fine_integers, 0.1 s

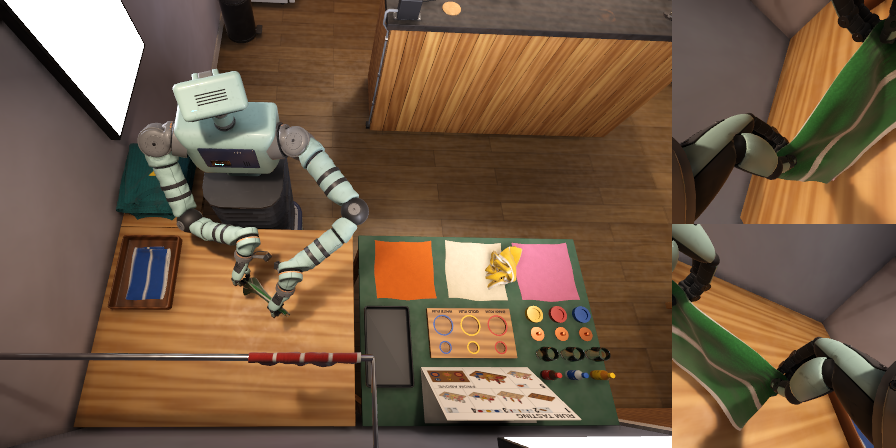R 457 45 164, 10 12 -99, 78 -62 0, 1, tips 14 36 102, 17 49 105, 3 49 104. L 556 174 162, 10 13 -99, -78 62 0, 1, tips 13 -36 102, 17 -50 105, 3 -50 104. Base. Camera 758 316 1495, -37 4 -93, 0 100 4
45671,4501,16423,-27588,-13364,-2180,76,1417,3578,10217,1731,4896,10454,345,4931,10427,55642,17403,16240,-13016,26921,1058,100,1325,-3616,10246,1686,-4975,10492,329,-4976,10440,0,0,0

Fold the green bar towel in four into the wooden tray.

45108,6913,16826,-27358,-13530,-2406,0,1428,4485,9828,1694,4093,10156,373,4600,10304,54771,20062,16575,-13249,26655,1240,0,1464,-4576,9865,1691,-4144,10197,344,-4659,10315,15,0,6
